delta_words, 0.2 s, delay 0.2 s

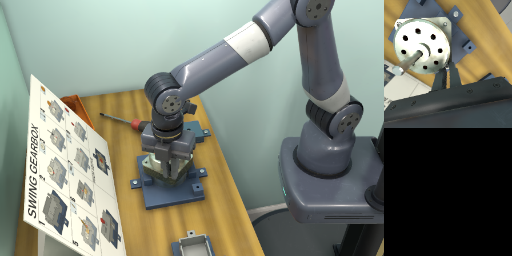R -59 708 701, 1 100 1, 95 0 -30, 10. Base. Camera 791, -1 63 77, 100 1 0

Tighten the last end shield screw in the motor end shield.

R right 3 ccw 29 open 15 B500500500
